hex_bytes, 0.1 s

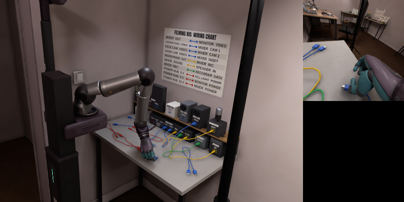R 60 834 1284, 42 91 -7, -3 -7 -100, 13, tips 14 25 105, 18 62 108, 6 44 74, -10 40 66, -21 39 60. Base. Camera 858, 2 34 94, 100 -5 0

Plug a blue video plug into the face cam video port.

7FF8177F374E80C7CCEED800800800800800800800800800800800800800800800800800800
